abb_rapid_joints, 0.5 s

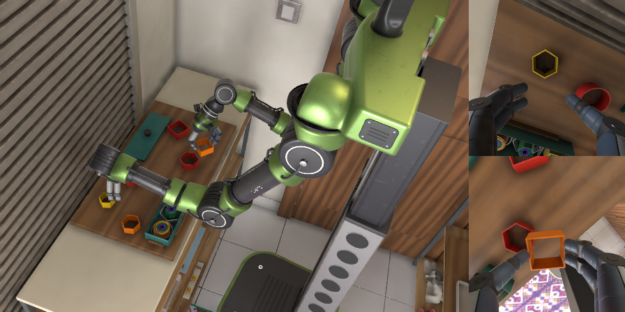R joints -13 -1 112 25 -83 138, 474 -104 950, -1 -3 -100, -53 -84 3, 47, tips 0 -33 145, 12 32 147, -12 31 147. L joints 7 22 78 38 -87 111, 625 204 935, -2 1 -100, 43 -90 -1, 54, tips 0 36 145, 12 -35 146, -12 -35 147. Torso joints 721. Base. Camera 5 901 2162, 22 -62 -75, -89 -44 11
T_ROB_R: MoveAbsJ [-12.7,-1.0,112.3,25.1,-82.7,137.7], vmax, fine, tool0;
T_ROB_R: g_MoveTo 47.1;
T_ROB_R: Set_thumb [0.0,-32.8,145.1];
T_ROB_R: Set_index [11.5,31.6,146.7];
T_ROB_R: Set_middle [-11.5,31.3,146.9];
T_ROB_L: MoveAbsJ [6.7,22.0,78.5,37.8,-87.0,111.4], vmax, fine, tool0;
T_ROB_L: g_MoveTo 53.8;
T_ROB_L: Set_thumb [0.0,36.2,145.4];
T_ROB_L: Set_index [11.5,-34.9,146.5];
T_ROB_L: Set_middle [-11.5,-34.5,146.6];
Set_torso [721.5];
Set_base [0.0,0.0,0.0];

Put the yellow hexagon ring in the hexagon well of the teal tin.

T_ROB_R: MoveAbsJ [-30.2,9.5,99.0,32.4,-87.3,124.5], vmax, fine, tool0;
T_ROB_R: g_MoveTo 32.5;
T_ROB_R: Set_thumb [0.0,-23.9,143.6];
T_ROB_R: Set_index [11.5,24.7,145.6];
T_ROB_R: Set_middle [-11.5,23.5,145.7];
T_ROB_L: MoveAbsJ [8.5,27.1,68.5,37.2,-81.7,109.9], vmax, fine, tool0;
T_ROB_L: g_MoveTo 54.0;
T_ROB_L: Set_thumb [0.0,35.8,145.5];
T_ROB_L: Set_index [11.5,-34.6,146.5];
T_ROB_L: Set_middle [-11.5,-34.9,146.6];
